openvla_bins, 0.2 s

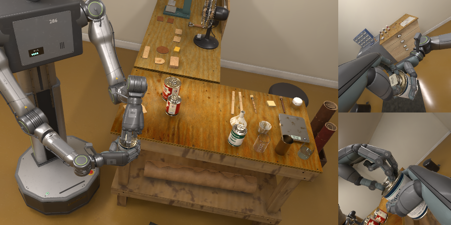R -178 129 1482, 42 -59 69, 90 37 -24, 52, tips 19 20 146, 25 94 148, 5 85 148, -15 90 145, -32 106 130. L -188 111 1427, -14 71 69, 0 -70 72, 34, tips 15 -32 147, 31 -80 148, 7 -88 149, -12 -51 67, -26 -49 61. Camera 2250, 14 -71 -70

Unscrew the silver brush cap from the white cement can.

128 128 128 128 128 128 82 128 128 128 128 128 128 128 128 128 128 128 128 128 128 128 128 128 128 128 128 128 43 128 128 128 128 129 127 128 128 128 128 128 128 128 128 128
